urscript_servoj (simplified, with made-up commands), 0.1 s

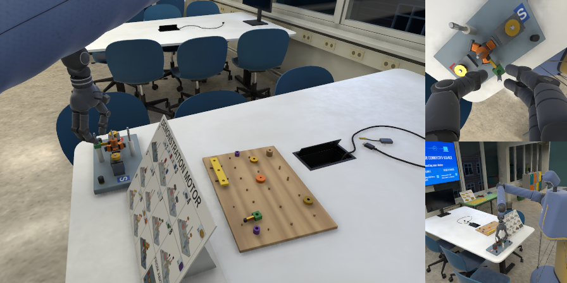R joints 110 16 -113 116 -66 9 0, 620 47 137, 0 1 -100, -99 -15 0, 31, tips 0 -27 177, 15 26 178, -15 27 178. Torso joints 620. Base. Camera 123 -710 650, 71 43 -56, 51 -86 -1
servoj([1.9157, 0.2735, -1.9671, 2.0276, -1.1504, 0.1626, 0.0048])
rq_move(203)
set_thumb([0.000, -0.027, 0.177])
set_index([0.015, 0.026, 0.178])
set_middle([-0.015, 0.027, 0.178])
set_torso([0.620])
set_base([0.000, 0.000, 0.0000])

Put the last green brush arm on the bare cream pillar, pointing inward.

servoj([1.9737, 0.3002, -1.9477, 2.0155, -1.1785, 0.2362, -0.1253])
set_middle([-0.015, 0.026, 0.178])
set_base([0.000, 0.000, 0.0001])
